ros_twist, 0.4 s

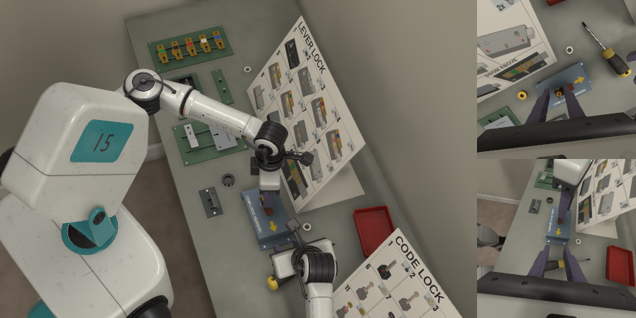R 433 -155 115, 22 53 -82, 93 -38 1, 36. L 507 -9 76, 0 0 -100, -67 -74 0, 36. Base. Camera -56 -583 1546, 33 41 -85, 76 -65 -1

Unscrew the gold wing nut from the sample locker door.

right_twist: {linear: {x: 0.000, y: 0.000, z: 0.000}, angular: {x: 0.00, y: 0.00, z: 0.00}}
right_gripper: {position: 0.036}
left_twist: {linear: {x: 0.057, y: 0.048, z: 0.008}, angular: {x: 0.00, y: -0.01, z: -0.22}}
left_gripper: {position: 0.036}
cmd_vel: {linear: {x: 0.000, y: 0.000}, angular: {z: 0.000}}
